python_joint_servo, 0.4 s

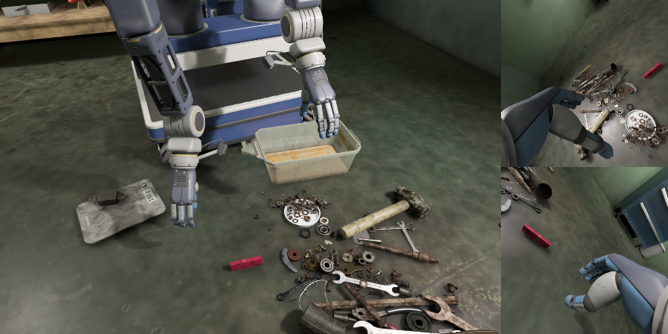R joints 22 74 10 114 17 -46 -15, 638 -245 112, -3 -3 -100, 92 -40 -2, 41, tips 13 12 105, 18 66 106, 3 66 106, -11 66 102. L joints -10 45 -1 132 10 -35 0, 634 67 278, 0 0 -100, -100 0 0, 81, tips 13 10 103, 18 -89 104, 3 -89 105, -11 -90 102. Torso joints 18. Camera 1187 -274 666, -74 25 -62, 35 94 -5
right.servo_j([0.385, 1.297, 0.175, 1.992, 0.295, -0.804, -0.269])
right.gripper.move(0.041)
right.move_thumb(0.013, 0.012, 0.105)
right.move_index(0.018, 0.066, 0.106)
right.move_middle(0.003, 0.066, 0.106)
right.move_ring(-0.011, 0.066, 0.102)
left.servo_j([-0.178, 0.790, -0.012, 2.310, 0.168, -0.603, 0.001])
left.gripper.move(0.081)
left.move_thumb(0.013, 0.010, 0.103)
left.move_index(0.018, -0.089, 0.104)
left.move_middle(0.003, -0.089, 0.105)
left.move_ring(-0.011, -0.090, 0.102)
torso.move(0.018)

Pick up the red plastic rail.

right.servo_j([0.279, 1.355, 0.194, 1.739, 0.248, -0.609, -0.338])
left.servo_j([-0.178, 0.792, -0.012, 2.309, 0.168, -0.604, 0.002])
torso.move(0.019)
